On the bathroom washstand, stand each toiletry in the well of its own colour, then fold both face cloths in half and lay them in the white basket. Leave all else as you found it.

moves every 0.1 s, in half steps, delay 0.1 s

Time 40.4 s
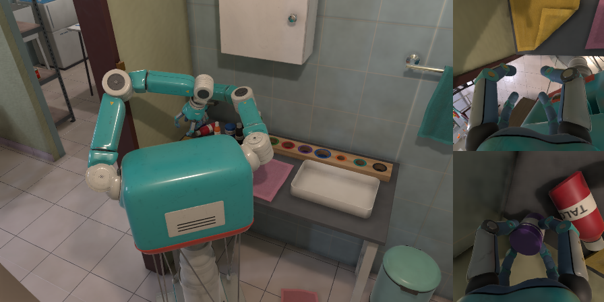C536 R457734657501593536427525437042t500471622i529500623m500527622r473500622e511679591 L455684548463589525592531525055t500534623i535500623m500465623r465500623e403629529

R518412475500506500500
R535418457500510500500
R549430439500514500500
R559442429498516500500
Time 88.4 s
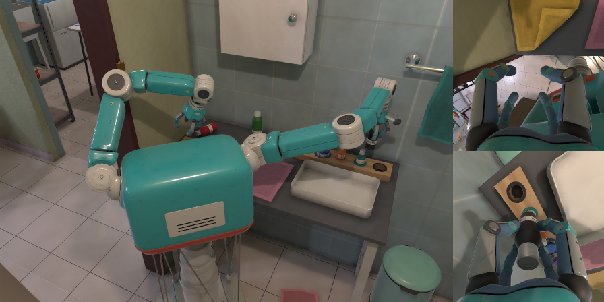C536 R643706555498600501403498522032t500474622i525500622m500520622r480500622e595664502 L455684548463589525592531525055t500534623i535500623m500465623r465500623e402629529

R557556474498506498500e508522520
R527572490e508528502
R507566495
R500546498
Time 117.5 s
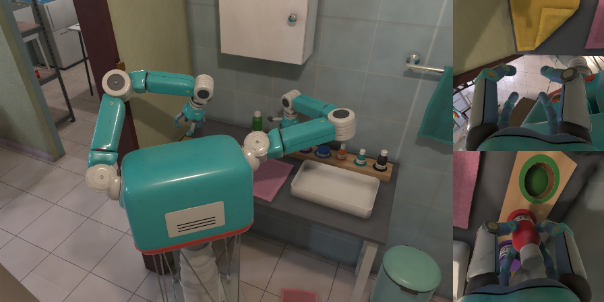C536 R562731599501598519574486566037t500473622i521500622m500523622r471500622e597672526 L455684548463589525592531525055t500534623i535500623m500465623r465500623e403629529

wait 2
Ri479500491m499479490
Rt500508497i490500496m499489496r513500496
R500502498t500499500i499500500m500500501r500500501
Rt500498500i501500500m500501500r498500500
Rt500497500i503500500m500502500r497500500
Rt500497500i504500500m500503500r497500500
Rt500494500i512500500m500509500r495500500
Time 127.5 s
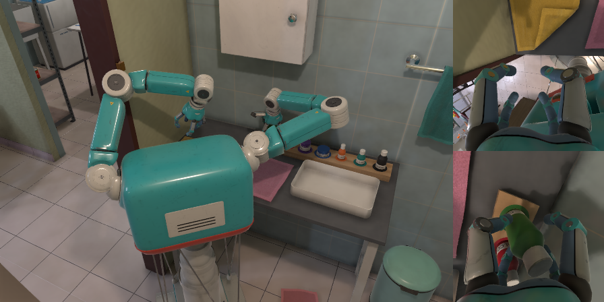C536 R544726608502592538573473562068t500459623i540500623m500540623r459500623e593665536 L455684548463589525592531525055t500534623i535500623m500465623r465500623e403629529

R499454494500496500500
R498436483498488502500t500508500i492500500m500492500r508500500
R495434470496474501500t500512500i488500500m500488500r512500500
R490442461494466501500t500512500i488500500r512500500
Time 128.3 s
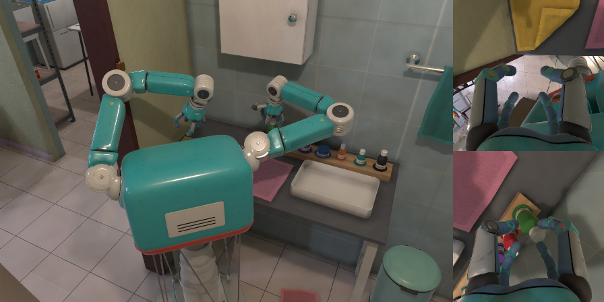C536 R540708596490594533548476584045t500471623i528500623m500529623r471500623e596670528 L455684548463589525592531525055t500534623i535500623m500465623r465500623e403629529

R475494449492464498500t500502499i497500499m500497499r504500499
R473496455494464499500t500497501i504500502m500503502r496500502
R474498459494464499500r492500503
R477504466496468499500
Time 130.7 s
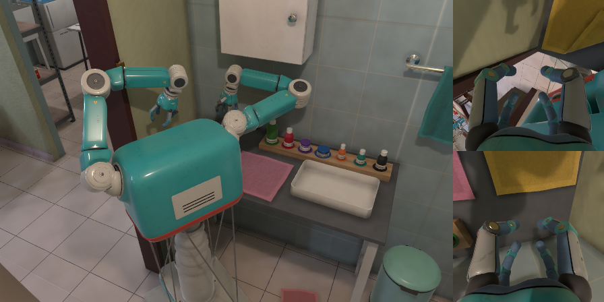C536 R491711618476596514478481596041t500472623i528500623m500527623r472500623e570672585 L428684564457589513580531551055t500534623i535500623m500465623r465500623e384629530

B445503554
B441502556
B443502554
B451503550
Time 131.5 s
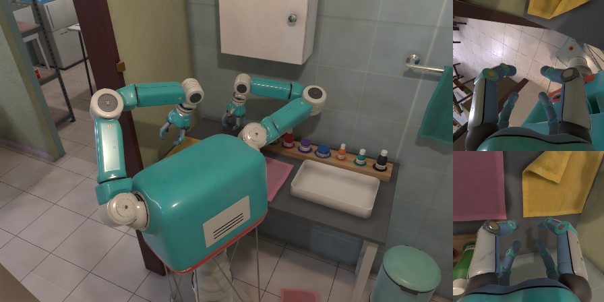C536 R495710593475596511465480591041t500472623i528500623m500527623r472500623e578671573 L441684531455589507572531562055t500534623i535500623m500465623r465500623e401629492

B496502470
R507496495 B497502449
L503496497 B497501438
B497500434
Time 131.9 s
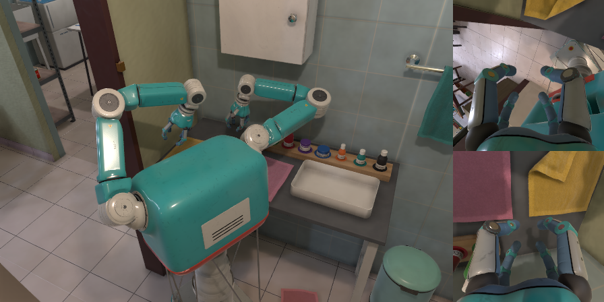C536 R504710590475596512470481593041t500472623i528500623m500527623r472500623e585672564 L445684532456589510576531557055t500534623i535500623m500465623r465500623e403629495

L502498500 B498499438
B499496452
B500495468
B501495484
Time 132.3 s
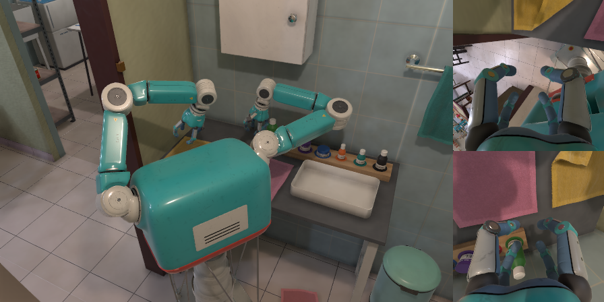C536 R523710582478596516486481597041t500472623i528500623m500527623r472500623e598672542 L455684534458589517584531544055t500534623i535500623m500465623r465500623e408629504

R498496500 L497498497
L498498498
hold
R500498498
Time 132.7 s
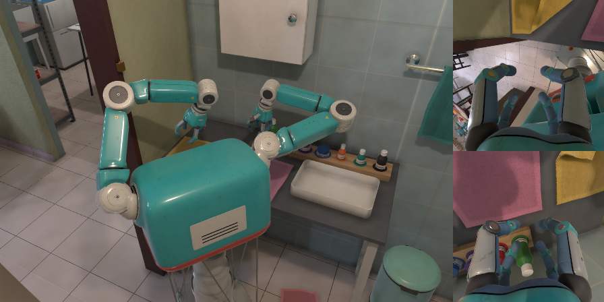C536 R525710581478596517489481597041t500472623i528500623m500527623r472500623e600672539 L456684535459589518585531542055t500534623i535500623m500465623r465500623e409629506

hold
hold
hold
hold
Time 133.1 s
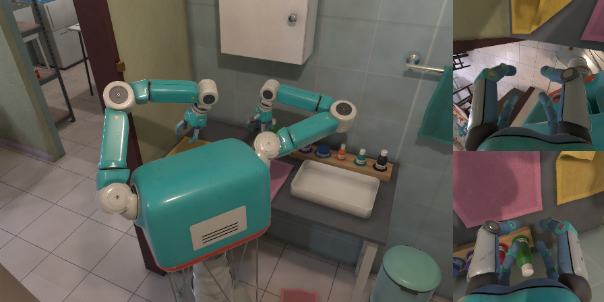C536 R525710581478596517489481597041t500472623i528500623m500527623r472500623e600672539 L457684535459589518585531542055t500534623i535500623m500465623r465500623e409629506

hold
R490486500498488500500 L494504507500488498500t500496500i495500500m500505500r505500500e503496495 B500500500
R480476497498478498500 L489510514499474496500e506492493
R472472498497470495500 L484514517499466496500t500496500i495500500m500505500r505500500e502500500
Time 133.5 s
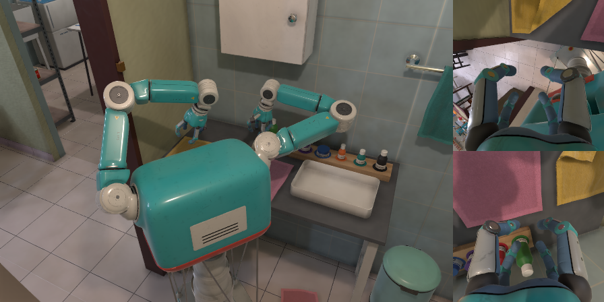C536 R525710580478596515486481597041t500472623i528500623m500527623r472500623e600671540 L456685535458589517584531544054t500534623i534500623m500466623r466500623e409629506

R467476499497466495500 L481518520499464496500t500500501i499500500m500501500r501500500e498510510
R465482502497464495500 L481522522499464494500t500494498i491500497m500509497r509500497e493514515
R462484504497464495500 L483520519499464494500t500497500i498500500m500502500r502500500
R457492511497464495500 L483520519499464494500t500495498i492500498m500508498r508500498
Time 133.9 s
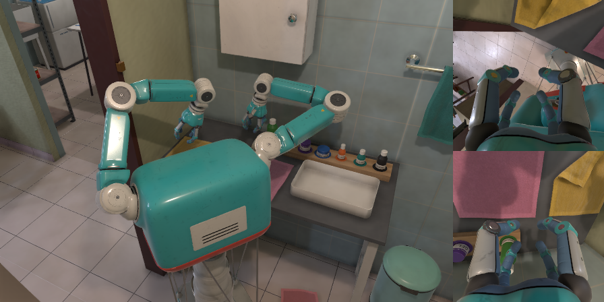C536 R518705580479597508462484591041t500472623i528500623m500527623r472500623e595664547 L452689539459591505571529565045t500530623i529500623m500471623r471500623e409630507

R447500519499464496500 L483522521501464494500t500500501i502500501m500498501r498500501
R438508527499464496500 L483520521501464494500t500501501
R431514531499464496500 L481518518501462494500
R426520536499464496500 L481520518501462494500
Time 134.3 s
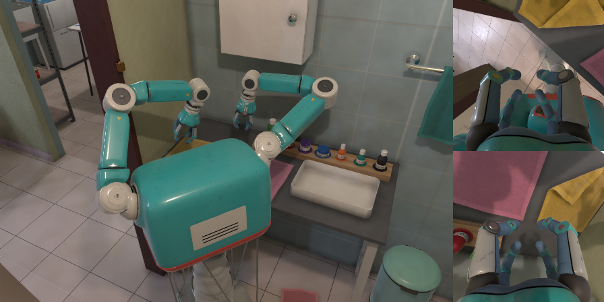C536 R507705584482598502438487578041t500472623i528500623m500527623r472500623e584654557 L449694543463593494552526581039t500527623i526500622m500474622r474500622e406633510

R419526541501464496500 L483520519501464496500
R414532546501464496500e400478559 L483520519503464497500
R413534550501466496500e393488556 L484520517503464495500
R413536550501466494500e394502552 L481518518503464495500
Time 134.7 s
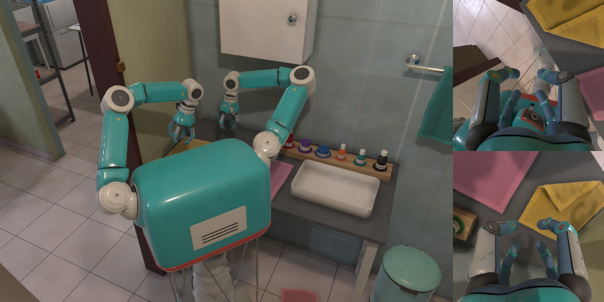C536 R490711593486599497419490558041t500472623i528500623m500527623r472500623e565648570 L445699548469594485528524593042t500528623i527500623m500473623r473500623e404637513

R413538550501464494500e394518550 L483518519503464495500
R417536551503464497500e396524542 L484518517505464497500
R419534547503464497500 L484518517505464497500
R427532543503464497500 L484518517505464497500
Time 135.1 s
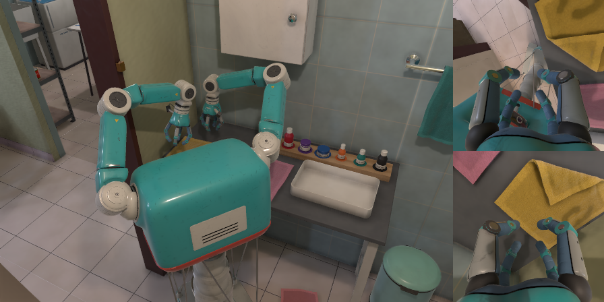C536 R471719604491599495407493535041t500472623i528500623m500527623r472500623e541651581 L442704552478596481503520598042t500528623i527500623m500473623r473500623e400639514

R431530540505464497500 L486518517505464495500
R441528536505466497500 L486520515505464497500
R448524531505464497500 L484518515505464497500
R457522527503464497500 L484518517505464497500
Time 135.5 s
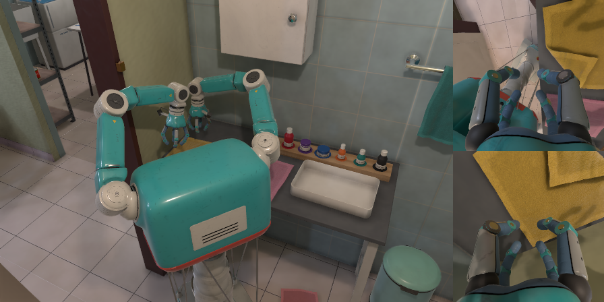C536 R456726613495600495400496509041t500472623i528500623m500527623r472500623e522659586 L438708556486597479476517596042t500528623i527500623m500473623r473500623e396642516

R462520524505464497500e443528499 L484518517505464497500
R464520523505464497500e448526494 L486518515506464499500
R468520522504466499500e452528495 L486516515506464499500
R476524515504472499500 L486518515506462499500
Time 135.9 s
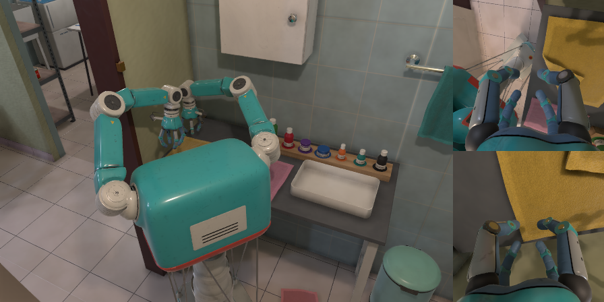C536 R447731619499600498402499482041t500472623i528500623m500527623r472500623e509666586 L435713560493598480452515586042t500528623i527500623m500473623r473500623e393643516

R483526511502482498500 L486518515506462499500
R491516504502492500500 L487518513506464499500
L487518513506464499500
L487518513506464499500
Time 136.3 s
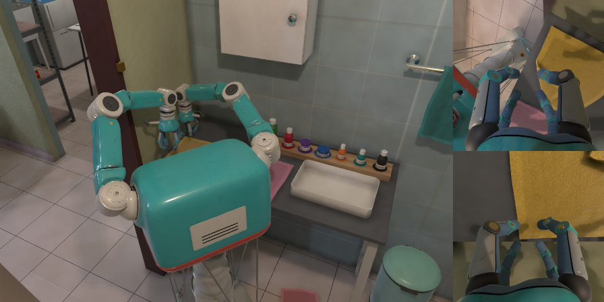C536 R443737622500600499405500468041t500472623i528500623m500527623r472500623e503671585 L432717563499599483430512570042t500528623i527500623m500473623r473500623e391644516

R502496498500500500500 L489516514506464501500
L489516514506464501500
L489516512506464501500
L489518512506464501500
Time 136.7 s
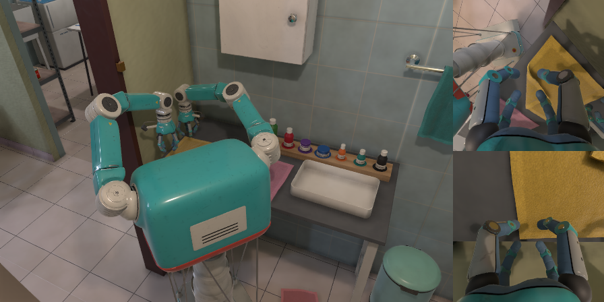C536 R443737622500600500405500467041t500472623i528500623m500527623r472500623e503671585 L430722567503599487413509549042t500528623i527500623m500473623r473500623e389645516

L489518512505464503500
L491518512505464503500
L491516510505464503500
L491516510505464503500
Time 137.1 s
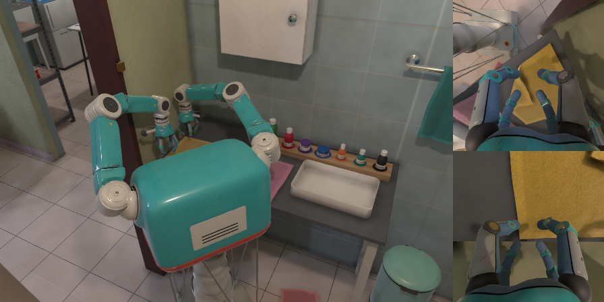C536 R443737622500600500405500468041t500472623i528500623m500527623r472500623e504671585 L427726570504600492403506524042t500528623i527500623m500473623r473500623e389645516

L491516510505464503500
L491516510503464503500
L491518510503464505500
L491518510505464505500
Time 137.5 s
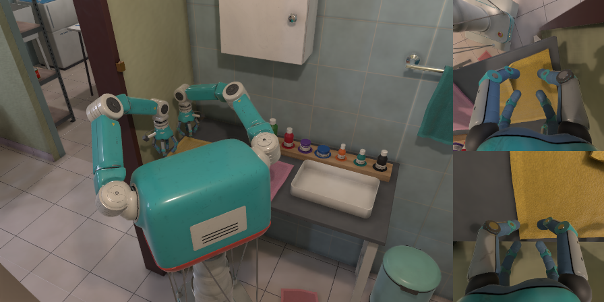C536 R443737622500600500405500468041t500472623i528500623m500527623r472500623e504671585 L425730573503600496400503497042t500528623i527500623m500473623r473500623e391646517

L494518509505464505500
L492522506503470503500
L495522505502480502500
L498514502500490502500
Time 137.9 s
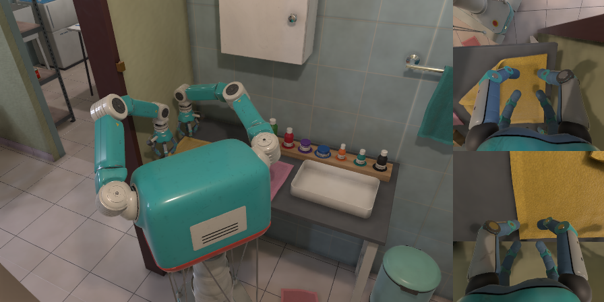C536 R443737622500600500405500468041t500472623i528500623m500527623r472500623e504671585 L423735575501600500404500472042t500528623i527500623m500473623r473500623e394646518

L500504500500496500500
hold
hold
R493512496500498500500 L498512498
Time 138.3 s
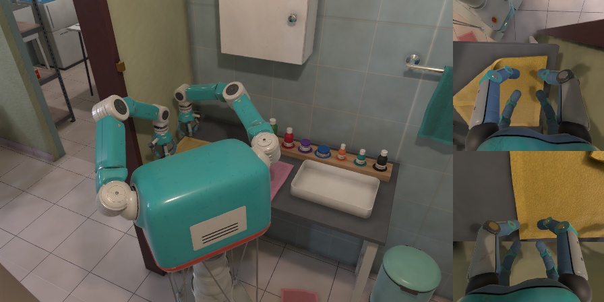C536 R443737622500600500405500468041t500472623i528500623m500527623r472500623e504671585 L423737575500600500406500467042t500528623i527500623m500473623r473500623e394648519

R486528497500496500500 L496530499500498500500
R484536496500496500500 L494538499500496500500
R490532498 L498534500
R497528497 L501528496
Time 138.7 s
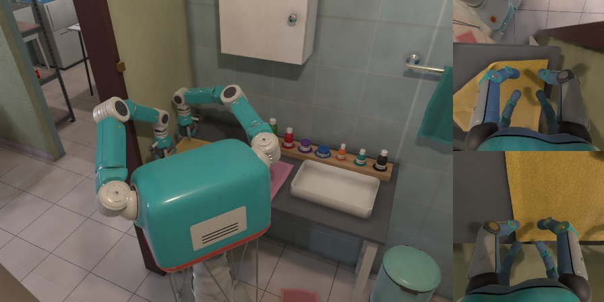C536 R440742622500600500406500466041t500472623i528500623m500527623r472500623e501675585 L422743576500600500406500466042t500528623i527500623m500473623r473500623e394650520

R500520498 L500522498
R500510498 L498512498
R500502498
Rm500501500
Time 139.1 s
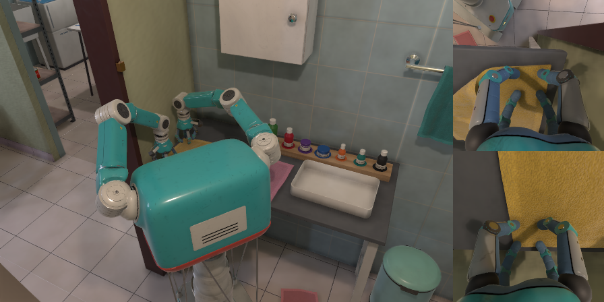C536 R440747622500600500406500465041t500472623i528500623m500527623r473500623e500678585 L422748575500600500406500465042t500528623i527500623m500473623r473500623e394653522

hold
L502498500
R500502498 L502500500
L500502498
R500504498 L500504498
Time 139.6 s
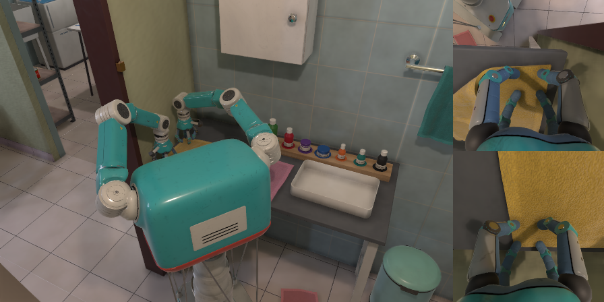C536 R440747622500600500406500466041t500472623i528500623m500527623r473500623e500678585 L422749575500600500406500465042t500528623i527500623m500473623r473500623e395654522

L500504498
L500506498
Rm500502501
Ri500500499r499500500
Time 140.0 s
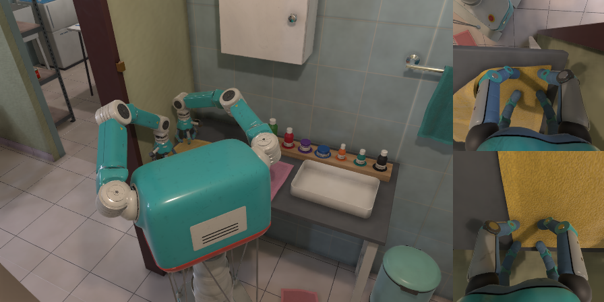C536 R440747622500600500406500466041t500472623i528500623m500527623r473500623e500678585 L422749575500600500406500465042t500528623i527500623m500472623r472500623e395654522

Rt500504501i495500500m500497501r503500501 Lt500496500i497500501m500503501r503500501
R500506498t500504500m500496500r504500500 L500502498t500495500i496500500m500504500r504500500
Rt500505500m500495500
R500506498t500507500i494500500m500494500r506500500 Lt500494500i494500500m500506500r506500500
R500504498i494500500 L500504500t500494500
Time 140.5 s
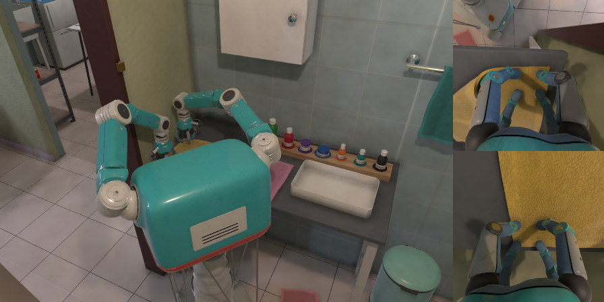C536 R440747622500600500406500466036t500476624i525500624m500526624r474500624e500678585 L422749575500600500406500465037t500524624i526500623m500474623r475500623e395654522

Rt500506499i493500499m500493499 Lt500494500i494500500m500506500r505500500
Rt500507499i493500499m500499499r507500499 Lt500493499i493500499m500507499r506500499
Rt500507499i492500499m500499499r507500499 Lt500493499i492500499m500508499r507500499
Rr507500499 Lt500493499m500508499r507500499
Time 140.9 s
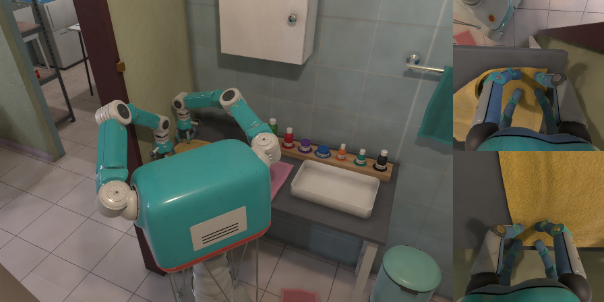C536 R440747622500600500406500465029t500482623i521500624m500525624r476500624e500678585 L422749575500600500406500465029t500519624i523500624m500476624r477500624e395654522

Rt500505500i493500499r502500499 L498504498t500494499i493500499m500503498r506500499
Rt500505500i493500499 L498504498500498502500t500494499i493500499m500502498r507500499
Rt500505500 Lt500495499i493500499r507500499
Rt500506499i493500499 Lt500495500i498500499
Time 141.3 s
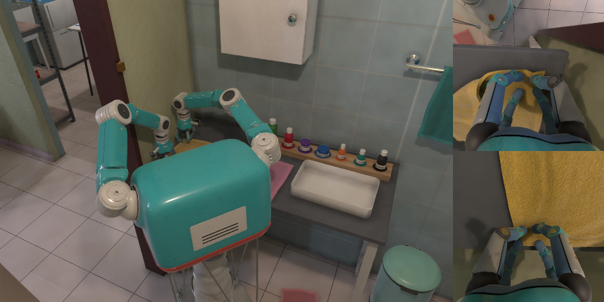C536 R440747622500600500406500465024t500488624i516500624m500525623r477500624e500678585 L422749575500600500406500465021t500512623i519500624m500478623r482500623e395654522

Rt500506500i493500499 Lt500496500r506500500
Rt500506500i497500499 Lt500496500m500499500r506500499
Rt500506500 Lt500495500r507500499
Rt500506499 Lt500495500r503500499
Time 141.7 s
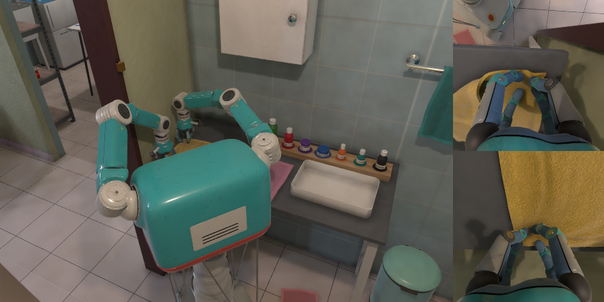C536 R440747622500600500406500466018t500494624i515500625m500525623r477500624e500678585 L422749575500600500406500465017t500508623i519500624m500478623r485500624e395654522

Rt500507499r501500500 Lt500494500
Rt500509494i485500492m500487495r513500495 Lt500493499
Rt500516488i473500483m500475488r525500487 Lt500494497i493500498m500505499r510500496
Rt500520483i466500475m500467481r533500480 Lt500485490i481500490m500518492r522500488
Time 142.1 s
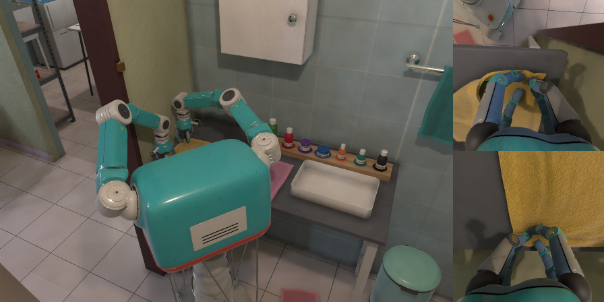C536 R440747622500600500406500466005t500502621i510500622m500521622r481500622e500678585 L422749575500600500406500465014t500505625i518500623m500477623r485500624e395654522

Rt500515488i471500479m500476486r524500485 Lt500478483i471500482m500529484r532500478
R500502498m500481488r518500489 Lt500478483i470500479m500527483r533500475
Lt500483486m500520487r528500478
Rm500480487 L498502498t500484487i473500481m500516490r527500479
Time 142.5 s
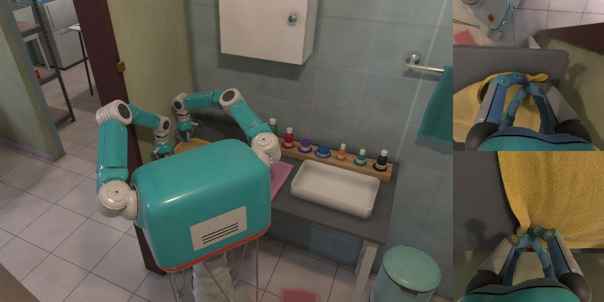C536 R440748622500600500406500465000t500504619i508500621m500512619r491500618e500679585 L422749575500600500406500465000t500498620i513500621m500492617r492500621e395654522

R500504500t500515488r518500487 L498504498
hold
Ri471500478
hold
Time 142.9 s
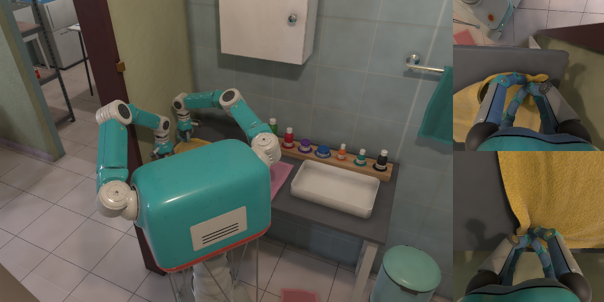C536 R440748622500600500406500465000t500504619i508500622m500512619r491500618e500679585 L422749575500600500406500465000t500498620i513500621m500491617r492500621e395654522

L498504498
hold
hold
R505490495 L503490495500500500500
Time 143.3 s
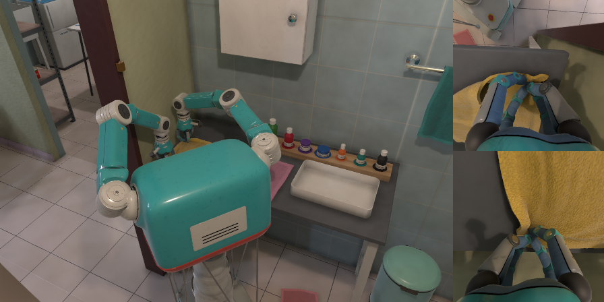C536 R440748622500600500406500465000t500504619i508500622m500512619r491500618e500679585 L422750575500600500406500465000t500498620i513500621m500491617r492500621e395654522

R510474492 L508474492502502498500
R513458489 L514458491
R515446487502500500500 L517448488504500499500
R520432486502500498500 L520434486504500499500
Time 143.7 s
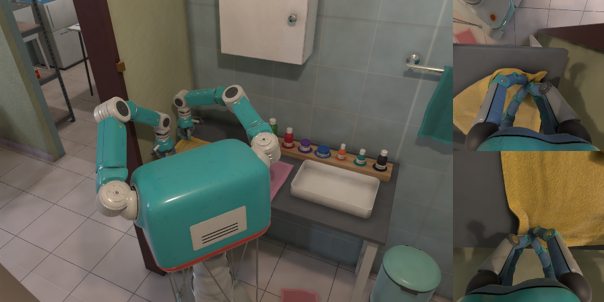C536 R442742620500600500406500465000t500504620i508500622m500512619r491500618e503675586 L424744574501600501406501465000t500498620i513500621m500491617r493500621e395650520

R524420483e532442495 L524420485507500497500
R525410479502502498500 L527410482507500495500
R528406478 L530406478507502495500
R528404478 L530406478507502497500
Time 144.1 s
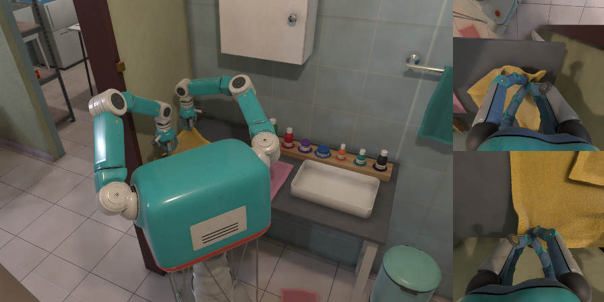C536 R447725616501600502406502466000t500504620i508500622m500512619r491500618e510663585 L429727571503600506406505466000t500498620i513500621m500491617r493500621e395639514

R529404480e534446485 L528406478507502497500
R530404478502502500500 L528404478507502497500
R528404478502502498500 L528406478507500497500
R531408474500502498500 L528408476507502497500
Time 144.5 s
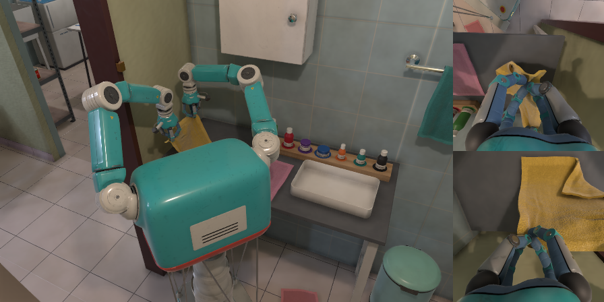C536 R453705612501600503406502467000t500504620i508500622m500512619r491500618e518652582 L435707566505599512406509467000t500498620i513500621m500491617r493500621e396628504

R531414472500504500500 L527412473507504497500
R528426467502506500500e532462478 L521426472506506499500
R524438467502506500500e528464478 L517440471506506501500
R521450470502506500500 L512452474506506501500
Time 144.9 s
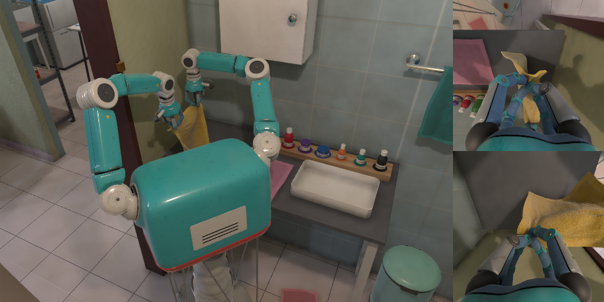C536 R459688606501600504405502470000t500504620i508500622m500512619r491500618e525643578 L440690561506598516405511471000t500498620i513500621m500491617r493500621e397620495

R518458475502506500500 L511458478504504501500
R516474477500506500500 L508474481503504503500
R511486478500506500500 L504486484501506504500
L500494490
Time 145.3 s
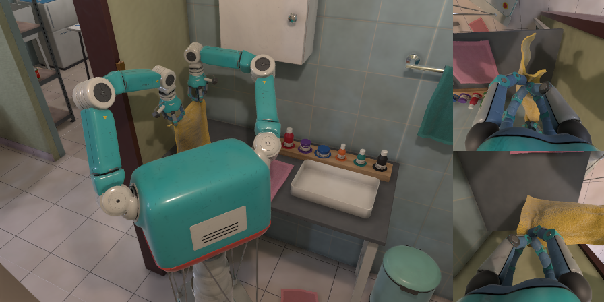C536 R463681600501600504403502474000t500504620i508500622m500512619r491500618e529639575 L442683557505598519404510474000t500498620i513500621m500491617r493500621e397616489

R501496494
R500498498 L500498498502500500500
hold
hold
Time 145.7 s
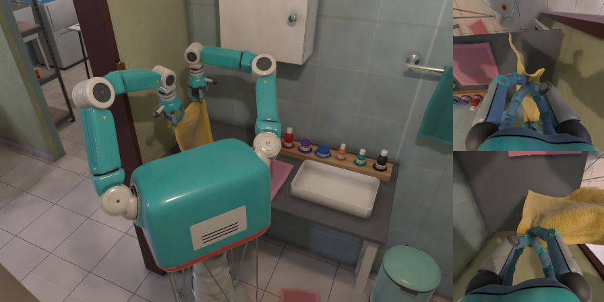C536 R463681599501600504403502475000t500504620i508500622m500512619r491500618e530638574 L442683556505598520403509476000t500498620i513500621m500491617r493500621e397616488

hold
B499500497
B494500488
B487500474
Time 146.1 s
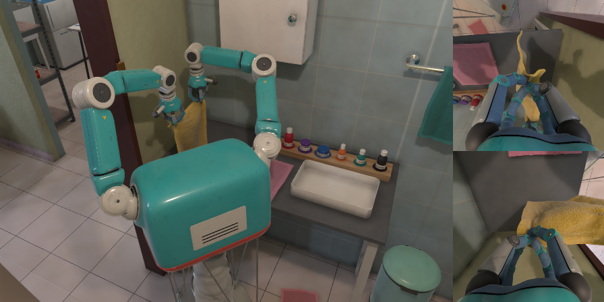C536 R464681599501600504403502475000t500504620i508500622m500512619r491500618e530638574 L442683556505598519403509476000t500498620i513500621m500491617r493500621e397616488

R506494493 B481500460
R505494495 B475499447
R502498498 L502498498 B470499435
R502498498 B467498423
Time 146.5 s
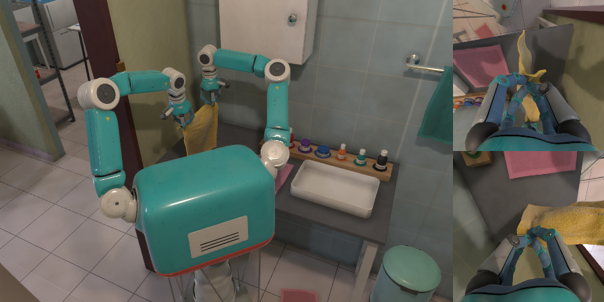C536 R480681590502600504401502485000t500504620i508500622m500512619r491500618e542638561 L453683549506598519401509486000t500498620i513500621m500491617r493500621e401616487

R504496499502502500500 B464497413
L500498500m500516489 B462496404
R502498498 B463495399
L502498500 B464494400
